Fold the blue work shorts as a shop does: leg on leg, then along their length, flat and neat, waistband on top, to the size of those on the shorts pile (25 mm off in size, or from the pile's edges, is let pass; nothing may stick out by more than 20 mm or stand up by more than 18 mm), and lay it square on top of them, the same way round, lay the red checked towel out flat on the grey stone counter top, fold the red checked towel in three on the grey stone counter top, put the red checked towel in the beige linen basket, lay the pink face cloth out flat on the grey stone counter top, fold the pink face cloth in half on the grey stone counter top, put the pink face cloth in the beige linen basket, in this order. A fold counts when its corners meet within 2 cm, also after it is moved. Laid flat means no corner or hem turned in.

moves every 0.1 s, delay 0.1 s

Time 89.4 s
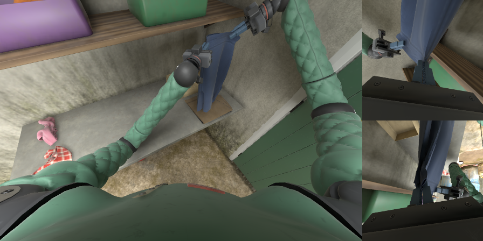C555 R558558416421561504523535409004e651594321 L530560400546491588413516547004e423654318 E500555

R492493517 L490494516
R490495517 L489496517501500500500
R491496517 L489497517
R491497516e486495515 L489498515
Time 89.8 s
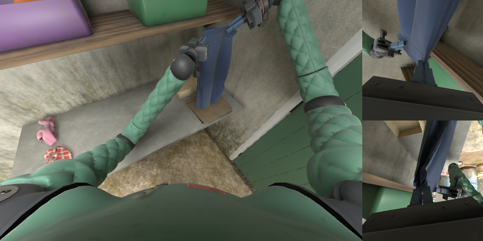C555 R555555423421561502525536410004e645592328 L527557407547490588414516548004e420651321 E500555

R493497513 L491498512
R495497508 L494498508
R497497503 L496498503
R499497500
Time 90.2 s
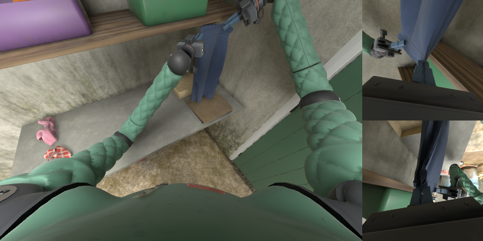C555 R552555429421561502525536410004e642590332 L524557413547489588414515548004e418649323 E500555

L498498498
hold
hold
B495497505
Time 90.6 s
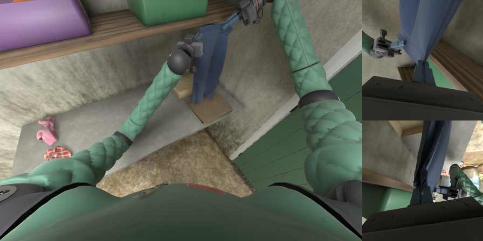C555 R552555430421561502525536410004e641590333 L524557414547489588414515548004e417649323 E500555

B486489516
B475481530
B464473542
B458468549
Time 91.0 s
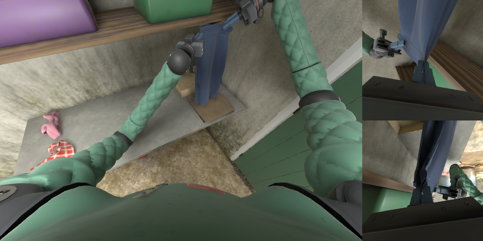C555 R552556429421561502525536410004e642589330 L524557413547490588414516548004e418649321 E500555

B454465553
B453464555
B457466551
B463471544
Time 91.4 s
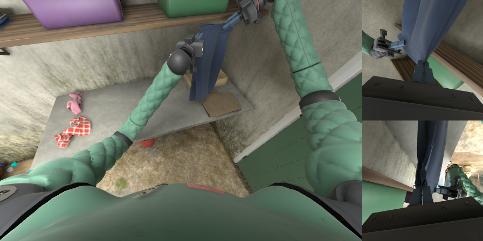C555 R552554429421561503525536410004e641590333 L524556413547489588414515548004e417649319 E500555

B471478535
B482487522
B492494509
hold
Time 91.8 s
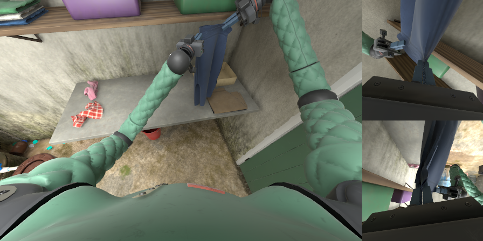C555 R552555431421561502525536410004e640590335 L523557415547489588414515548004e416649325 E500555

hold
hold
hold
hold
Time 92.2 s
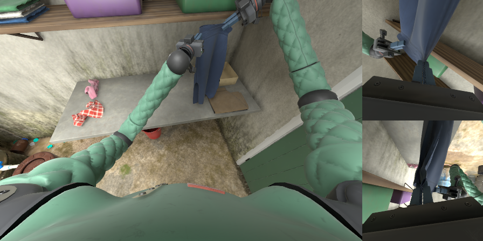C555 R552555430421561502525536410004e641590332 L523557414547489588414516548004e417649323 E500555

hold
hold
hold
R498499499 L498499500500500500500
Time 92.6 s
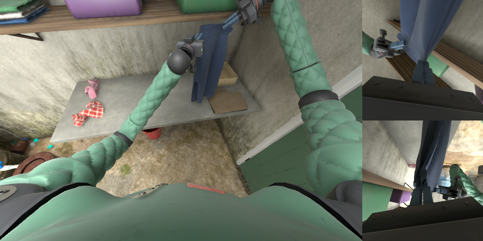C555 R552555430421561502525536410004e641590333 L524557414547489588414515548004e417649324 E500555

R497499498500502501500 L496498501500502501500
R495498498500504502500 L493497502500504501500
R491498498499507502500 L490496505499507502500
R489499499498509503500 L488496507499509503500
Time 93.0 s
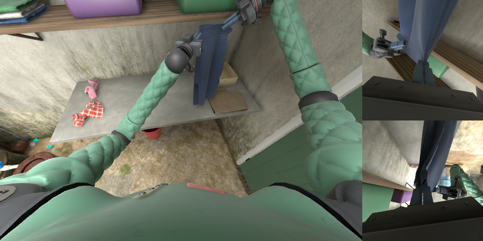C555 R551555430420560505522536409004e641591332 L522557415549490586415515550004e413647324 E500555

R488500499498510504500 L485496509499510504500
R488500499499509503500 L485496509499510504500
R490499499499509503500 L487495509499510503500
R490500499499510504500 L488496508499510503500
